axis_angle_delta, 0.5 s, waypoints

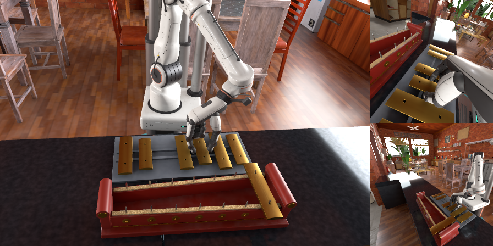R 448 148 32, 32 4 -95, 13 -99 0, 21, tips 21 36 176, 23 97 178, 9 61 98, -14 58 87, -30 57 79. Base. Camera 1158 18 711, -78 7 -62, 2 100 8

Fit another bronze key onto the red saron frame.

position: 2.1 -1.8 7.8; rotation: 0.52 -0.83 0.18 0.2; gripper: 0.6; thumb: 0.5 3.3 -1.0; index: 0.4 -3.2 -1.0; middle: 0.0 0.1 -0.7; ring: -0.1 0.2 -0.8; little: 0.0 0.2 -0.6
base: 0.0 0.0 0.0
